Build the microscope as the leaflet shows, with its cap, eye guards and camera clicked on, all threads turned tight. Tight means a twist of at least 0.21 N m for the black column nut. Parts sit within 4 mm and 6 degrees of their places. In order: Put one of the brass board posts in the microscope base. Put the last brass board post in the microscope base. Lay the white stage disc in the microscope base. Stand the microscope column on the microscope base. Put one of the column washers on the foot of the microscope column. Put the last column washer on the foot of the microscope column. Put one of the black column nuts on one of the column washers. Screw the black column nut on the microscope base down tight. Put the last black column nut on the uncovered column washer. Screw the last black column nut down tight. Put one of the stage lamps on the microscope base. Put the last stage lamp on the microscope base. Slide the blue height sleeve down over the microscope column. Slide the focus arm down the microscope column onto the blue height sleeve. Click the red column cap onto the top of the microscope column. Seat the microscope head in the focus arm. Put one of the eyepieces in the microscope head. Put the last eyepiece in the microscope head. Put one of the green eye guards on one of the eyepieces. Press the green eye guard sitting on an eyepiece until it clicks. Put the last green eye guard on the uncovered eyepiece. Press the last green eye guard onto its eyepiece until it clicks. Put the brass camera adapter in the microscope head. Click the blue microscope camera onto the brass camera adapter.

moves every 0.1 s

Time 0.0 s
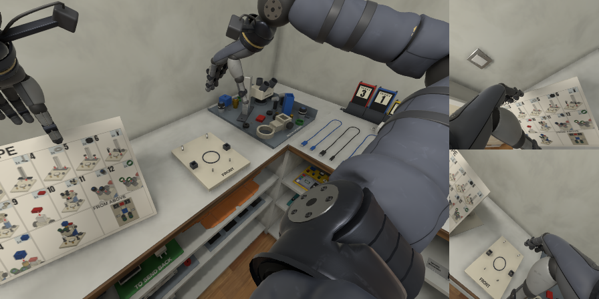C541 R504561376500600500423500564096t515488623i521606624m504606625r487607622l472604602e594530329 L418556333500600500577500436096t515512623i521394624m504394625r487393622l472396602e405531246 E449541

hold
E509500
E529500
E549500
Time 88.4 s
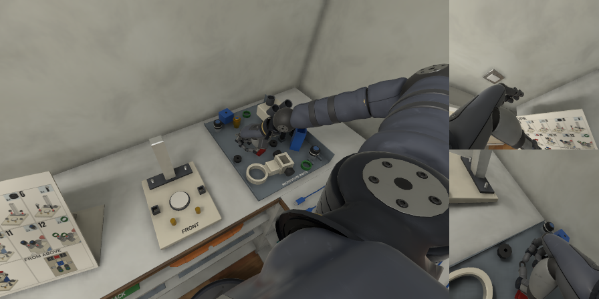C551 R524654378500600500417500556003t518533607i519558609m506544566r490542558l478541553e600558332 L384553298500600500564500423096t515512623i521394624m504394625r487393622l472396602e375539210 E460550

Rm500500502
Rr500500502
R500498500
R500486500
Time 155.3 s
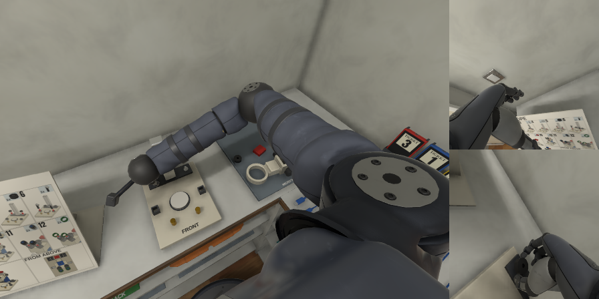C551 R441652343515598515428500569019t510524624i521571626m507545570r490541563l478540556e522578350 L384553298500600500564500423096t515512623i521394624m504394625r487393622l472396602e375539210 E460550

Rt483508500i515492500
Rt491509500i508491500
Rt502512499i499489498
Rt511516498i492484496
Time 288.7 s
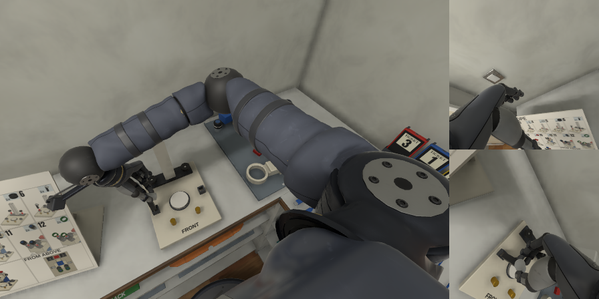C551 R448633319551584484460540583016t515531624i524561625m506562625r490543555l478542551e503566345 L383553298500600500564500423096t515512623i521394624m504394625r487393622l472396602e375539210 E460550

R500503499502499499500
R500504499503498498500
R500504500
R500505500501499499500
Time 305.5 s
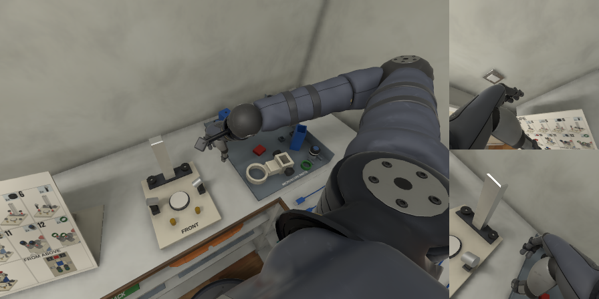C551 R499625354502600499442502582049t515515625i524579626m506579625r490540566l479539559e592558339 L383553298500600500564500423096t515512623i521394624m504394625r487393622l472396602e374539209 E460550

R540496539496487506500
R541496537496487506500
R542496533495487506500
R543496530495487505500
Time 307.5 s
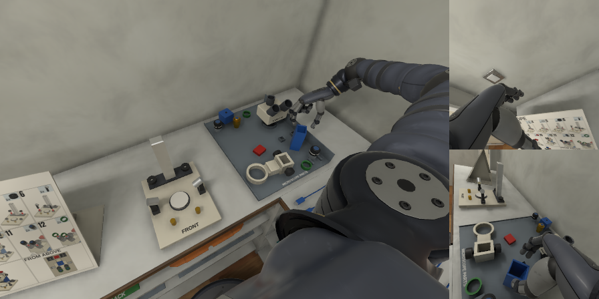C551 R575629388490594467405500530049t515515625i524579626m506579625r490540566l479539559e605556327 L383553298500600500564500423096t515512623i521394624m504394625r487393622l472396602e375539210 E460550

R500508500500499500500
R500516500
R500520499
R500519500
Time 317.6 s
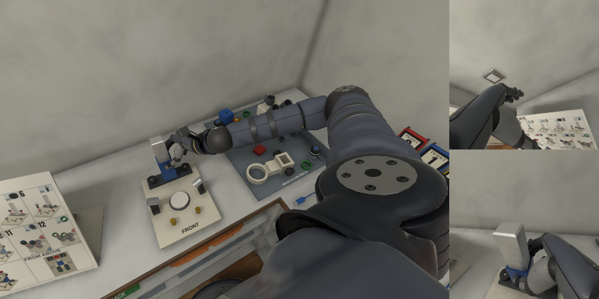C551 R455635351437571469456500590032t516522625i524569626m506569625r490543556l478542551e573578346 L383553298500600500564500423096t515512623i521394624m504394625r487393622l472396602e375539210 E460550

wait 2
Rt500510498i499495499m500496499
Rt500503500i500498500m500499500
Rt500499500i500501500m500501500
Rt500498500i500502500m500502500
Rt500497500i500503500m500503500
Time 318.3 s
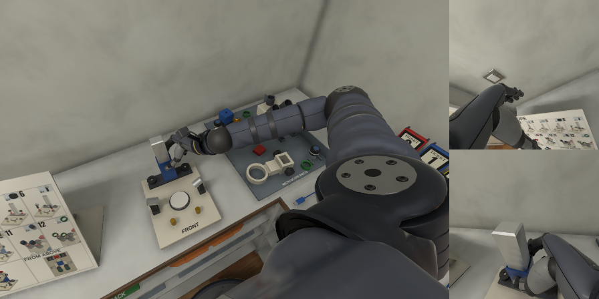C551 R455635351437571469456500590036t516520625i524571626m506571625r490543556l478542551e573578346 L383553298500600500564500423096t515512623i521394624m504394625r487393622l472396602e375539210 E460550

Rt500496500i500504500m500504500
R500500500t500495500i500507500m500507500r500498503l500499501
Rr500497504l501498505
Rr500498506l500499504
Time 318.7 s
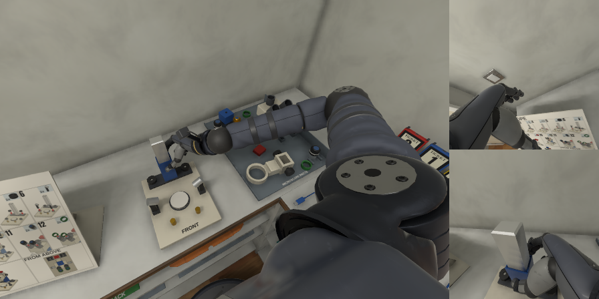C551 R455635351437571469456500590048t516515625i524578626m506578625r490541559l478540553e573578346 L383553298500600500564500423096t515512623i521394624m504394625r487393622l472396602e375539210 E460550

Rl500499503
R501498500l500500502
R507492503m501500500r500500502
R514484507t499497499i500504499m501504500r500500502l501500502
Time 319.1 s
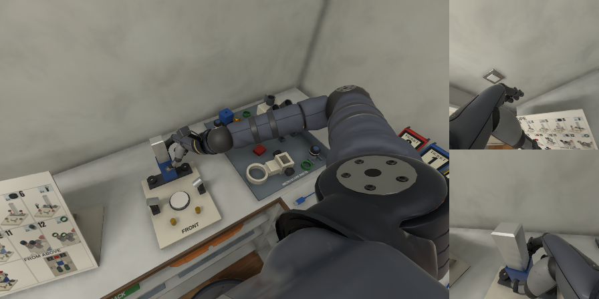C551 R456634352437571469456500590049t516514625i524579626m506579625r490540563l478540557e574577346 L384553298500600500564500423096t515512623i521394624m504394625r487393622l472396602e375539210 E460550

R520480509r500500502
R524479508t499497500i500503500m500503500r500500502l500500502
R532478506502501496500
R540479504504501491500l500500501
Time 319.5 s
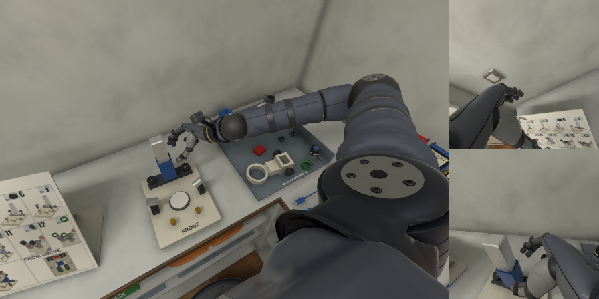C551 R467625355438573470457500590057t515511624i524583625m507582625r490540566l478540559e584568343 L383553298500600500564500423096t515512623i521394624m504394625r487393622l472396602e375539209 E460550

R543483505506501487500
R542489508507501484500
R538496513508501483500
R534502516508501483500
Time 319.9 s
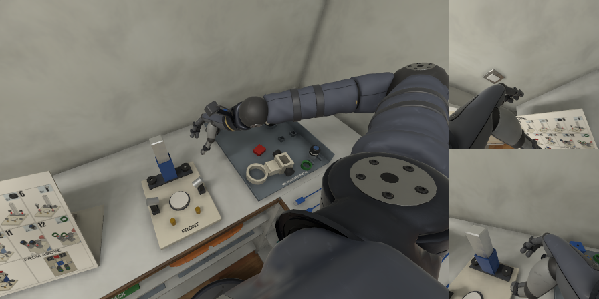C551 R483620358452585478458500591057t515511625i524583626m507582625r490540566l478539559e595560337 L383553298500600500564500423096t515512623i521394624m504394625r487393622l472396602e374539210 E460550

R530506518508501483500
R528507518508502483500
R528507517508502483500
R528507514507501482500
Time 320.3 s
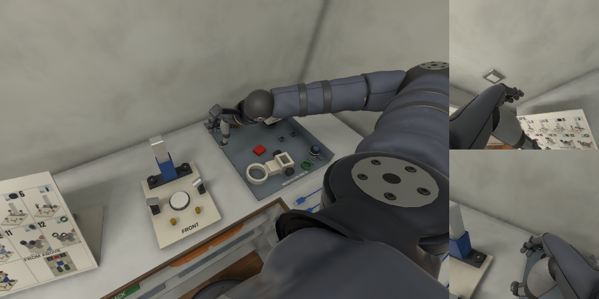C551 R499624366477597491460499592057t515511625i524583626m506582625r490540566l478539559e597558334 L383553298500600500564500423096t515512623i521394624m504394625r487393622l472396602e375539210 E460550

R529508509507501482500
R530509504507502483500
R532510499508502483500
R532509495508502482500
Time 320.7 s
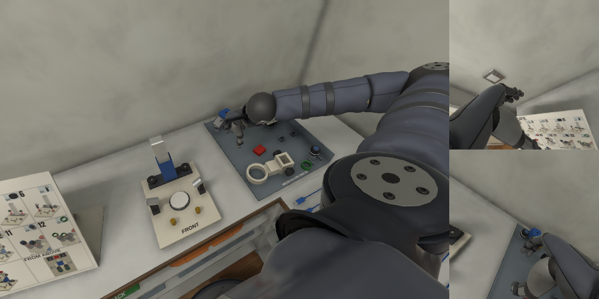C551 R513628369503600502463500593057t515511625i524583626m506582625r490540566l478539559e598558333 L383553298500600500564500423096t515512623i521394624m504394625r487393622l472396602e375539210 E460550

R532509489507501482500
R532510485506501483500
R533511482507502483500
R535513480507502482500
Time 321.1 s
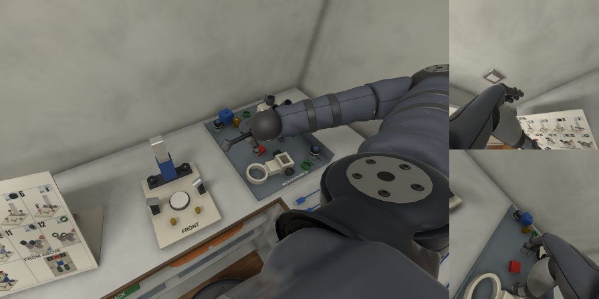C551 R528632364528595511465499594057t515511625i524583626m506582625r490540566l478539559e600558332 L383553298500600500564500423096t515512623i521394624m504394625r487393622l472396602e375539210 E460550

R536520482506501483500
R536527485505501486500
R529528491503501491500
R519523497
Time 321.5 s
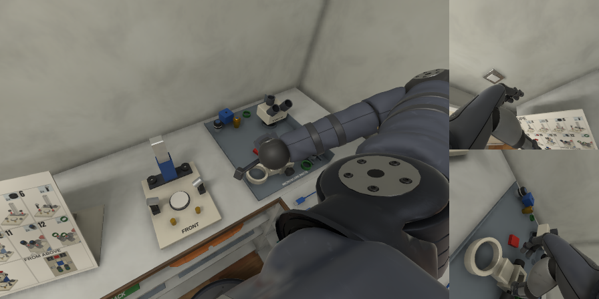C551 R543641358546587517466499594057t515511625i524583626m506582625r490540566l478539559e600560332 L383553298500600500564500423096t515512623i521394624m504394625r487393622l472396602e375539210 E460550

R509513499
R503504500
hold
hold
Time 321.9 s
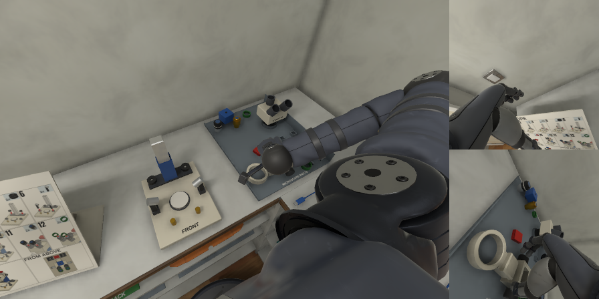C551 R545645358547587517466500594057t515511625i524583626m506582625r490540566l478539559e600561331 L383553298500600500564500423096t515512623i521394624m504394625r487393622l472396602e375539210 E460550

R499507500
R498514500499501500500
R499516500
R500515500500500500500
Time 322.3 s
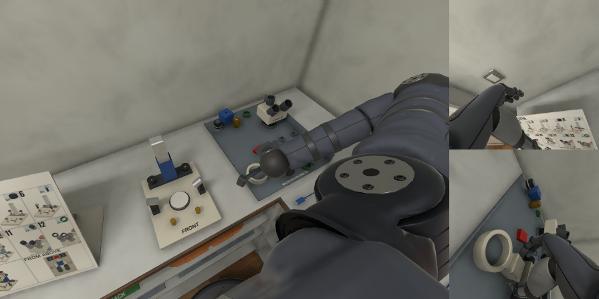C551 R545650357547587516467500594057t515511625i524583626m506582625r490540566l478539559e598563333 L383553298500600500564500423096t515512623i521394624m504394625r487393622l472396602e375539209 E460550

R500512500
R500509500
R500505500
hold
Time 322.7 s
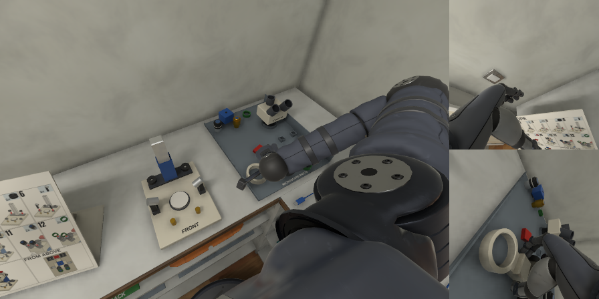C551 R545653358547587517467500594057t515511625i524583626m506582625r490540566l478539559e597565334 L383553298500600500564500423096t515512623i521394624m504394625r487393622l472396602e375539210 E460550

hold
Rt500504500i500496500m500496500
Rt500512500i500488500m500488500
Ri500488500m500488500
Rt500511500i500487500m500488500
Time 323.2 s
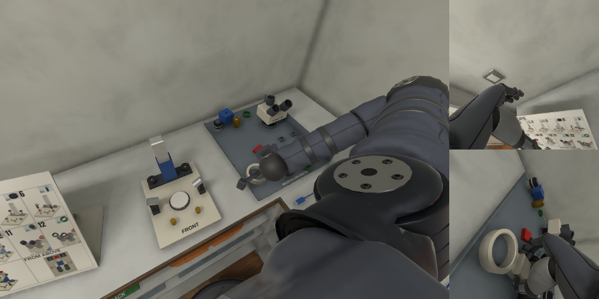C551 R544653358547587517467500594041t515518625i524574626m507574626r490540566l478539559e597565334 L383553298500600500564500423096t515512623i521394624m504394625r487393622l472396602e375539210 E460550

Rt501507499i499496499m500497499
Rt503527493i498489497m499490496r500500498l501500498
Rt505544483i497481494m499482492r500500497
Rt506547479i497476492m499478491l501501497
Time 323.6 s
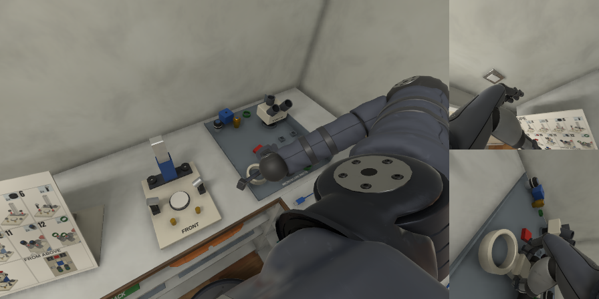C551 R545653358547587516467500594038t515520625i524573626m506573625r490540564l479539558e597565334 L383553298500600500564500423096t515512623i521394624m504394625r487393622l472396602e375539210 E460550

Rt506548478i497473491m499475490r500500497
Rr500500497l500500498
R500499500l500500498
R500495500r500500497l500500498
R500490500
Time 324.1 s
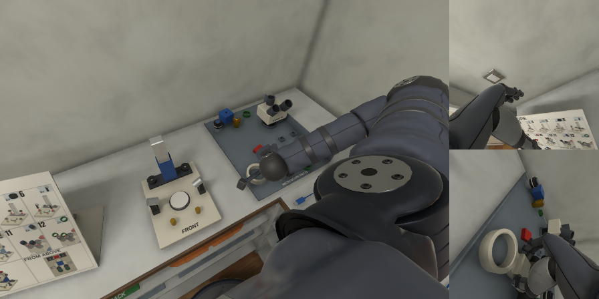C551 R545653357547587516467500594037t515521624i523573626m506573625r490540560l479540554e597565334 L383553298500600500564500423096t515512623i521394624m504394625r487393622l472396602e375539209 E460550

R499485500t505547478r500501497l500501498
R499483500
R499483499
R500486499r500501499l500501498
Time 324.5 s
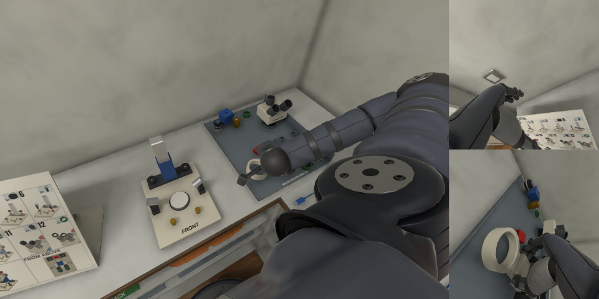C551 R544648358547587516467500594037t516521624i524573626m506573625r490541558l478541552e599562332 L383553298500600500564500423096t515512623i521394624m504394625r487393622l472396602e375539209 E460550

R499491500
R500496500
Rt504547478r500501499
hold
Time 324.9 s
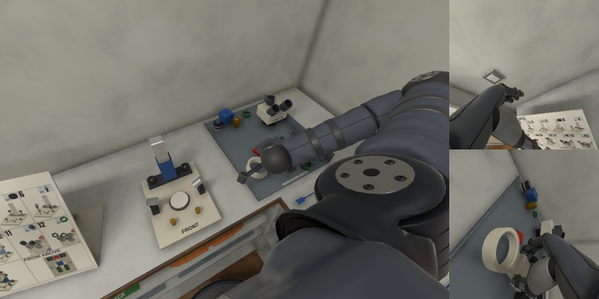C551 R544645357547587516467500594037t516521624i524573626m506573625r490542556l478542551e600561331 L383553298500600500564500423096t515512623i521394624m504394625r487393622l472396602e375539209 E460550

hold
hold
R489491501500498499500
R477484503500495499500
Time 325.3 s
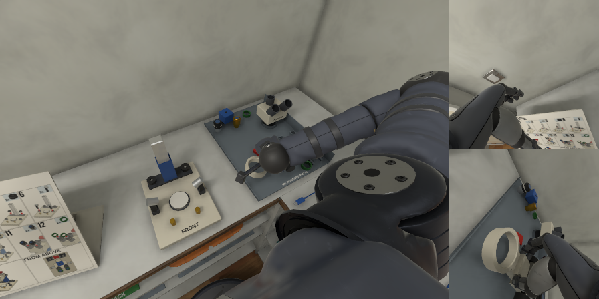C551 R541643358547587517465500594037t516521624i524573626m506573625r490542556l478542551e599561332 L383553298500600500564500423096t515512623i521394624m504394625r487393622l472396602e374539209 E460550

R467478505500490499500
R464475505500485499500t503547478r499501500
R465475504501483499500
R468476504501482499500
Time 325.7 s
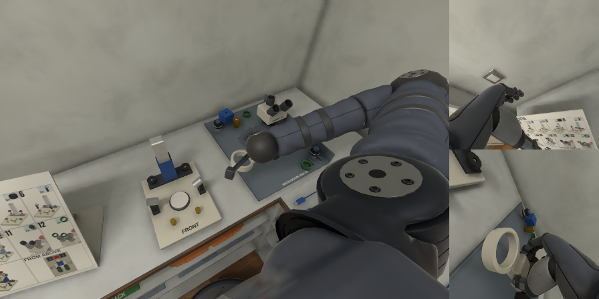C551 R527634361543586527446501584037t515521624i524573626m506573626r489543556l478542551e596563335 L383553298500600500564500423096t515512623i521394624m504394625r487393622l472396602e375539209 E460550

R470478503500482499500
R471479503500482499500
R472480501501482499500
R473480500501482499500
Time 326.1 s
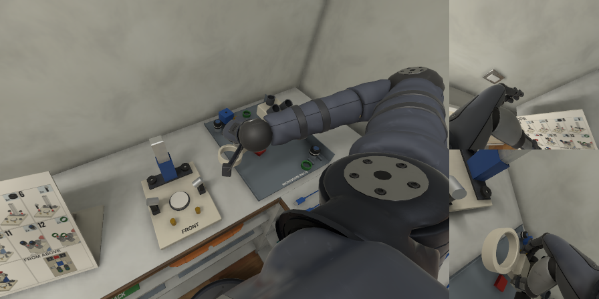C551 R515626362536585538426502567037t515521624i524573626m506573626r489543556l478542551e594562337 L383553298500600500564500423096t515512623i521394624m504394625r487393622l472396602e375539209 E460550

R475480498501482499500
R475480497501482499500
R476481495501482499500
R476480494501482499500
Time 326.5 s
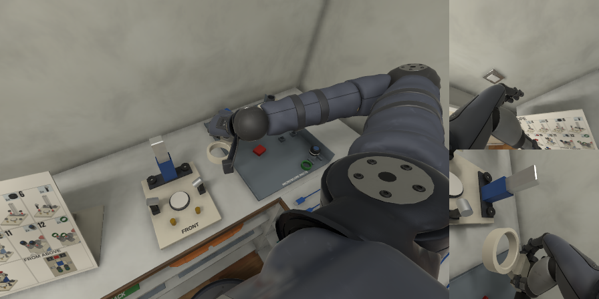C551 R504618362526584547411503545037t515521624i524573626m506573626r489543556l478542551e592561338 L383553298500600500564500423096t515512623i521394624m504394625r487393622l472396602e375539209 E460550

R477480493501482499500
R477480492501482500500e497492504
R478481490501482500500
R478481489502482499500
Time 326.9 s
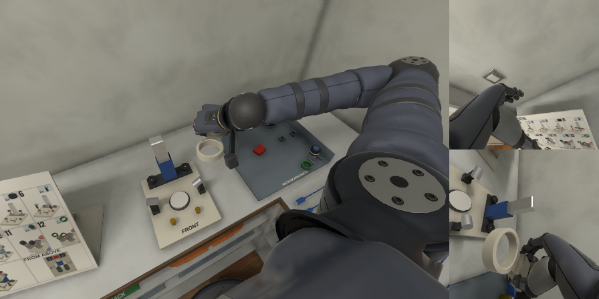C551 R494610358514583553402503519037t515521624i524573626m506573626r489543556l478542551e590559340 L383553298500600500564500423096t515512623i521394624m504394625r487393622l472396602e375539209 E460550

R479481487502482499500
R479480486501482500500t503547479m499475489
R478479485501482500500
R478480484501482500500
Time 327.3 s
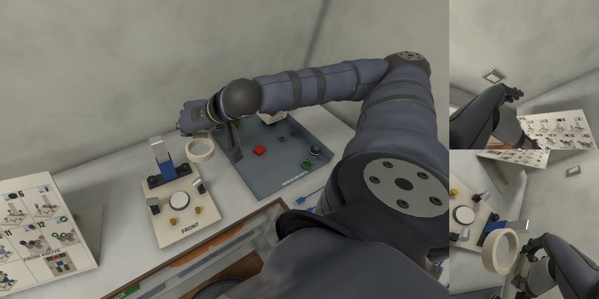C551 R484602353500582557400504493037t514521624i524573626m506573626r489543556l478542551e587557342 L383553298500600500564500423096t515512623i521394624m504394625r487393622l472396602e375539210 E460550

R478479482502482500500
R477478481502482500500
R474478479501482500500
R472479479501483500500
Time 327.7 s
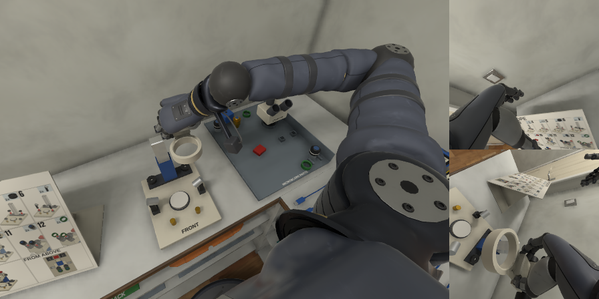C551 R473594345485581556406505467037t514521624i524573626m506573626r489543556l478542551e581556346 L383553298500600500564500423096t515512623i521394624m504394625r487393622l472396602e375539210 E460550

R469490480501485500500
R469501482501489501500
R475512487500494501500
R483515492e481505506
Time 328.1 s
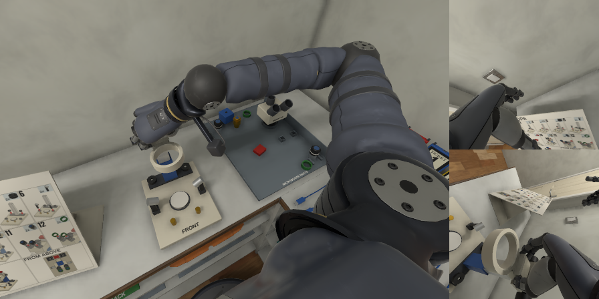C551 R461596339477581554411505454037t514521624i524573626m506573626r489543556l478542551e569556351 L384553298500600500564500423096t515512623i521394624m504394625r487393622l472396602e375539210 E460550

R492510497
R498502498501500500500
hold
hold
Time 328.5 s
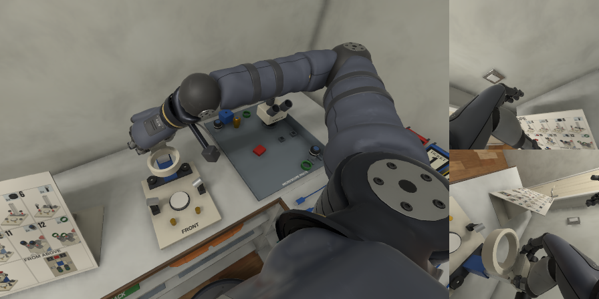C551 R459598338477581554411506454037t514521624i524572626m506573626r489543556l478542551e565557352 L383553298500600500564500423096t515512623i521394624m504394625r487393622l472396602e375539209 E460550

R501498499500500501500
R501500499500501502500
R502503499500502503500
R502504499500502503500
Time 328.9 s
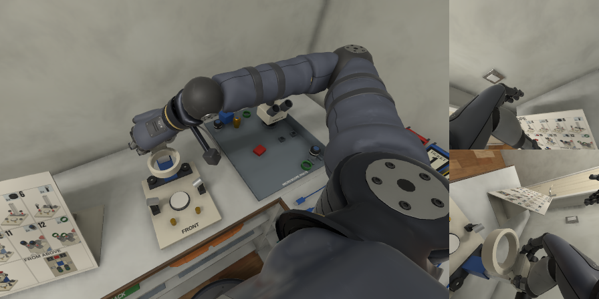C551 R460599338476581554410503456037t514521624i524572626m506573626r489543556l478542551e566558352 L383553298500600500564500423096t515512623i521394624m504394625r487393622l472396602e375539209 E460550

R502504500500502503500
R502503500
R501503499500501501500
R500504499
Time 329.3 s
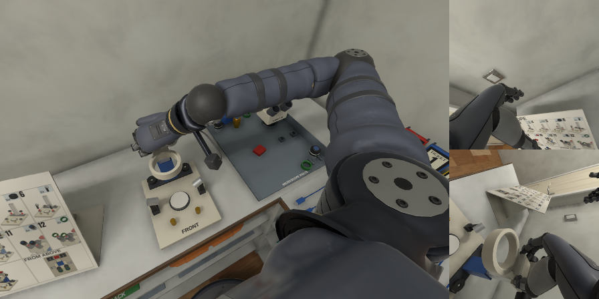C551 R460602338475580554409500458037t514521624i524572626m506573626r489543556l478542551e568560351 L383553298500600500564500423096t515512623i521394624m504394625r487393622l472396602e375539209 E460550

R500504499
R500504499
R501504499
R501505500
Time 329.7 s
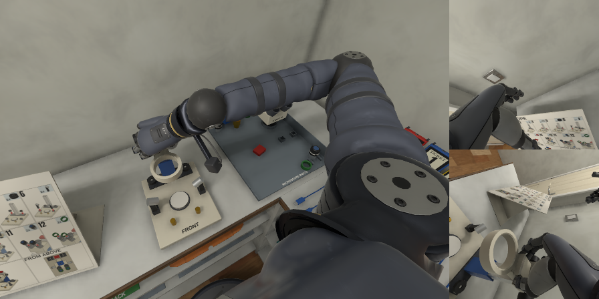C551 R460604338475580554409500458037t513521624i523573626m506573625r489543556l478542551e568561352 L383553298500600500564500423096t515512623i521394624m504394625r487393622l472396602e375539210 E460550

R500506501
R500507502
R500499501500500500500
Rt506547479i498474492
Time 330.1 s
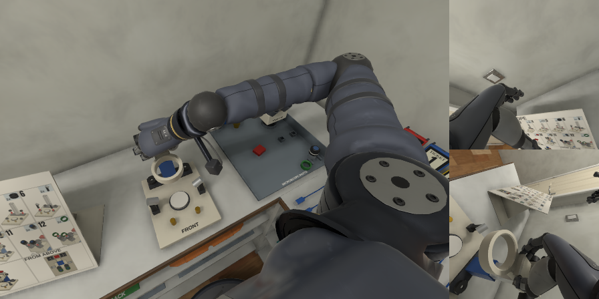C551 R460604338475580555409500458037t513520624i523572626m506573625r489543556l478542551e568562351 L383553298500600500564500423096t515512623i521394624m504394625r487393622l472396602e375539210 E460550

R499497501
hold
hold
hold
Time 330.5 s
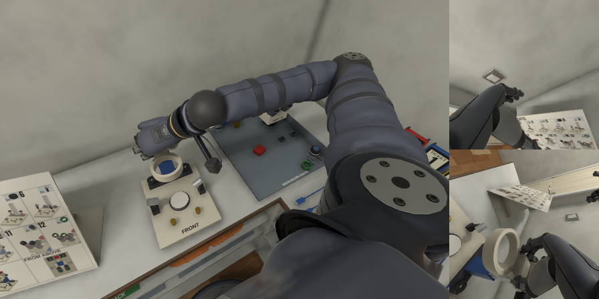C551 R460604338475580554409500458037t514520624i526571626m506573625r489543556l478542551e568562351 L383553298500600500564500423096t515512623i521394624m504394625r487393622l472396602e375539209 E460550

R501498498i496476492
R501500498t505546480i496477492
R501502498
R500503498
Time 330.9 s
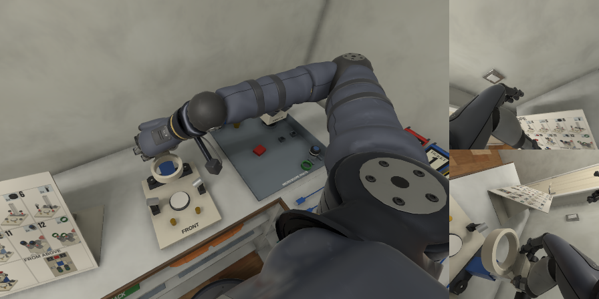C551 R460605338475580554409500458037t514520624i526571625m506573625r489543556l478542551e568562351 L383553298500600500564500423096t515512623i521394624m504394625r487393622l472396602e375539209 E460550

R500504499t505545481i496477493m499476490
R500504499t505547479m499475489
R501503499t505548479i495476492
R501503499
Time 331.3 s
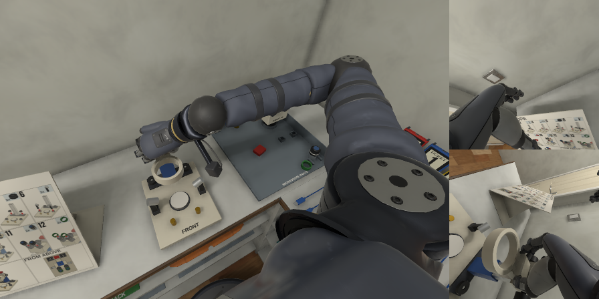C551 R460607338475580554409500458037t514520624i525571625m507573625r489543556l478542551e568563351 L384553298500600500564500423096t515512623i521394624m504394625r487393622l472396602e375539209 E460550

R500503499
R500504499t506547479
R500504499
hold
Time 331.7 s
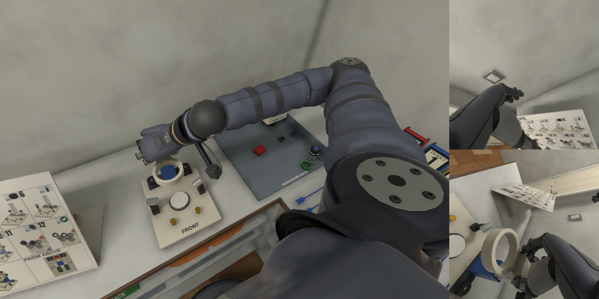C551 R460610338475580555410501457037t514520624i524571625m507573625r489543556l478542551e568564351 L383553298500600500564500423096t515512623i521394624m504394625r487393622l472396602e375539209 E460550

hold
hold
hold
R500503499
